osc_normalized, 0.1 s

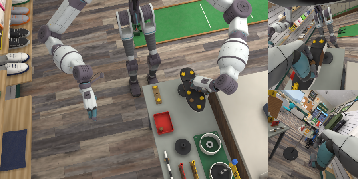R 664 -415 991, 36 -7 -93, 93 -7 37, 13, tips 24 35 134, 26 82 136, 9 54 93. L 651 201 934, -3 -3 -100, 75 66 -4, 13, tips 24 -34 134, 26 -82 136, 8 -55 93. Base. Camera 1260 -233 2255, -48 5 -88, 25 97 -8

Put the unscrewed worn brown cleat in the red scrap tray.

[0.000, 0.000, 0.000, 0.000, 0.000, 0.000, 0.78, 0.000, 0.000, 0.000, 0.000, 0.000, 0.000, 0.000, 0.000, 0.000, 0.000, 0.000, 0.000, 0.000, 0.000, 0.000, 0.79, 0.000, -0.010, 0.000, 0.003, 0.011, 0.000, 0.000, 0.000, 0.000, 0.000, 0.000, 0.000]
